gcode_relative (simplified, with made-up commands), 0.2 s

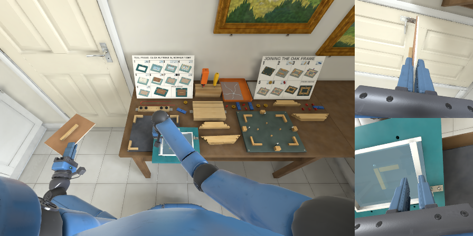R 500 79 63, 0 0 -100, 0 100 0, 20. L 414 502 179, 100 9 -1, -1 -1 -100, 10. Base. Head 0 55. Camera 103 0 856, 57 0 -82, 0 -100 0

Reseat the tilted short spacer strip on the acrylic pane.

T1 G91 G1 X0.3 Y-0.2 Z-8.7 A0.0 B0.0 C0.5 S19.7
T2 G91 G1 X0.0 Y0.0 Z0.0 A0.0 B0.0 C0.0 S0.0
